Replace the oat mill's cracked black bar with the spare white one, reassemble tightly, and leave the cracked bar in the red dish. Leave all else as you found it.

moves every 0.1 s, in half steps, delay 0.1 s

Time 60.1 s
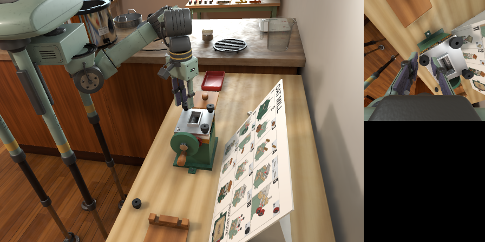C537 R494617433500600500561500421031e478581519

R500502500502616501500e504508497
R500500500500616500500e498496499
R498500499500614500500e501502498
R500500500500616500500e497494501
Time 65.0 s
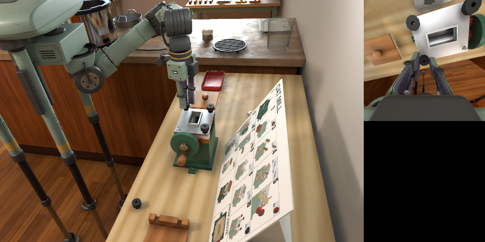C537 R494617433500600500472500404022e475576519

R500498500500382500500e498496499
R499498502500382500500e498498499
R499498502500382500500e504506497
R499498502500384500500
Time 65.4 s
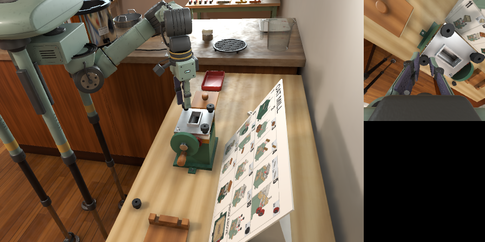C537 R494617433500600500546500411022e475576520

R500498500500384500500
R500496500500390500510e484474500
R500496500500430500508
R500498500500474500500
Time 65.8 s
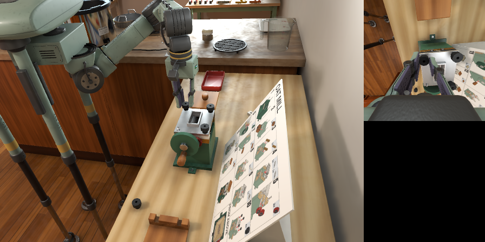C537 R494617433500600500598500482026e472572520

hold
hold
hold
R500500500500548500500
R500500500500598500500
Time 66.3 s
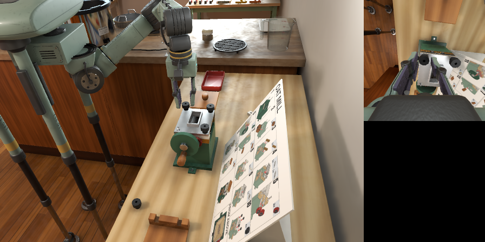C537 R494617433500600500599500487031e472572520

R500502500500616500500
R500502500500616500500e525544491
R500500500502618501500
R500500500502616501500e507514495
